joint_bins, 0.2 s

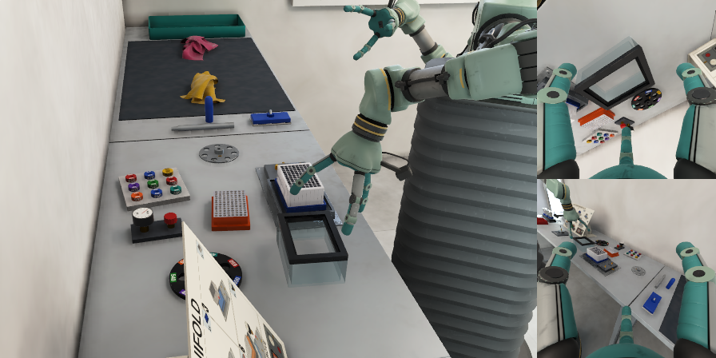R joints 9 38 21 128 -94 84 -130, 397 -209 290, 38 92 -7, 87 -38 -30, 142, tips 0 -82 147, 71 41 147, -71 41 147. L joints 26 108 -46 136 86 -75 4, 303 509 138, 25 25 -93, -48 87 11, 142, tips 0 82 146, 71 -41 146, -71 -41 147. Torso joints 418. Base. Camera 152 1350 683, 28 -82 -50, -94 -33 2

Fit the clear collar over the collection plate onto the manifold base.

128 128 128 128 128 128 128 255 128 128 128 128 128 128 128 128 128 127 127 132 125 135 126 124 255 128 128 128 128 128 128 128 128 128 128 128 128 128
